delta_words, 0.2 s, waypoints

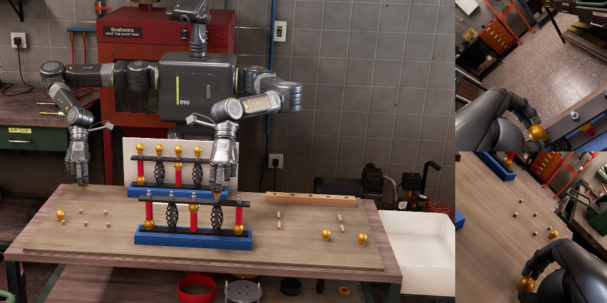R -471 817 1842, 1 100 -5, 11 -5 -99, 18, tips 16 28 124, 24 60 126, 6 63 125, -10 43 56, -22 42 51. L -12 682 1518, 0 100 -4, 7 4 100, 21, tips 16 -26 125, 24 -61 126, 6 -62 125, -10 -43 56, -22 -41 51. Base. Camera 1755, 1 35 94, 100 -3 0

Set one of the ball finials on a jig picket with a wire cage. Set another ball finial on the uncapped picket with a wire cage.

R right 20 up 35 near 20 tipaway 0 close 15t501511497i499494498m500495498r500500500l501499500 L up 8 away 1 open 2t500501500i500497500m500497500r500500500l501501501 B500500500
